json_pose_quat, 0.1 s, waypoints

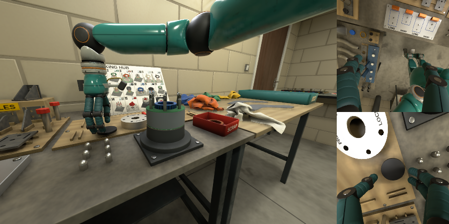R 566 -117 892, 0 0 -100, -88 47 0, 67, tips 0 -43 146, 12 42 146, -12 41 146. L 339 403 1262, 0 0 -100, 0 -100 0, 126, tips 0 75 145, 12 -74 147, -12 -74 147. Base. Head -40 15. Camera 175 -60 1018, 74 -62 -26, -64 -77 0
{"right": {"position": [0.566, -0.117, 0.892], "rotation": [0.000, -0.514, 0.858, 0.000], "gripper": 0.067, "thumb": [0.000, -0.043, 0.146], "index": [0.012, 0.042, 0.146], "middle": [-0.012, 0.041, 0.146]}, "left": {"position": [0.339, 0.403, 1.262], "rotation": [0.000, 1.000, 0.000, 0.002], "gripper": 0.126, "thumb": [0.000, 0.075, 0.145], "index": [0.012, -0.074, 0.147], "middle": [-0.012, -0.074, 0.147]}, "base": [0.000, 0.000, 0.000], "head": [-0.698, 0.262]}

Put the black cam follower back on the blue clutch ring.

{"right": {"position": [0.566, -0.117, 0.881], "rotation": [0.002, -0.514, 0.858, 0.000], "thumb": [0.000, -0.041, 0.146], "index": [0.012, 0.040, 0.146], "middle": [-0.012, 0.039, 0.146]}, "left": {"position": [0.338, 0.403, 1.264], "rotation": [0.000, 1.000, 0.000, 0.001]}, "head": [-0.691, 0.260]}
